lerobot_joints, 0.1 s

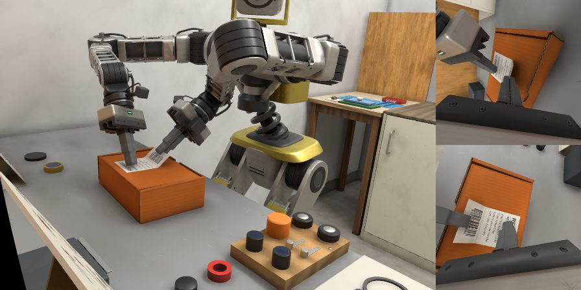R joints 86 37 -96 107 -90 51 -44, 433 -12 89, 10 52 -85, 91 30 30, 0. L joints 98 3 -117 134 -143 97 41, 349 -7 98, 77 -10 -64, -63 8 -77, 0. Torso joints 330. Base. Camera 850 695 391, -67 -68 -30, -73 69 5
{"right_j1.pos": 85.8, "right_j2.pos": 36.6, "right_j3.pos": -95.9, "right_j4.pos": 107.1, "right_j5.pos": -90.3, "right_j6.pos": 51.2, "right_j7.pos": -43.7, "right_grip.pos": 0, "left_j1.pos": 98.2, "left_j2.pos": 3.3, "left_j3.pos": -117.5, "left_j4.pos": 133.7, "left_j5.pos": -143.5, "left_j6.pos": 97.0, "left_j7.pos": 40.9, "left_grip.pos": 0, "t1.pos": 329.7, "forward.pos": 0.0, "left.pos": 0.0, "turn_left.pos": 0.0}

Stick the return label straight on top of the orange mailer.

{"right_j1.pos": 85.4, "right_j2.pos": 36.6, "right_j3.pos": -96.0, "right_j4.pos": 106.7, "right_j5.pos": -90.0, "right_j6.pos": 51.2, "right_j7.pos": -44.9, "right_grip.pos": 0, "left_j1.pos": 98.3, "left_j2.pos": 3.6, "left_j3.pos": -117.1, "left_j4.pos": 133.6, "left_j5.pos": -142.9, "left_j6.pos": 96.5, "left_j7.pos": 40.4, "left_grip.pos": 15, "t1.pos": 329.5, "forward.pos": 0.0, "left.pos": 0.0, "turn_left.pos": 0.0}
